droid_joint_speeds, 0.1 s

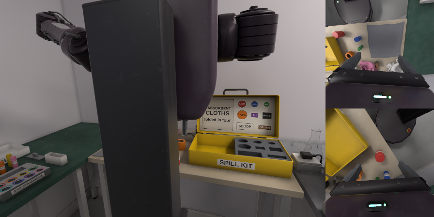R joints 98 6 -114 110 -64 1 138, 334 30 148, -3 3 -100, -81 59 4, 110. L joints 143 59 -139 117 -78 21 124, 419 313 311, 0 0 -100, 26 97 0, 110. Torso joints 815. Base. Camera -410 -133 450, 94 27 -22, 27 -96 -5

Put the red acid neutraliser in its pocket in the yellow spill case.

[-0.12, -0.04, -0.12, -0.09, 0.08, -0.16, -0.11, 0.00, -0.11, 0.03, -0.05, 0.03, 0.11, -0.12, 0.03, 0.00, 0.056, 0.000, 0.000, 0.00]
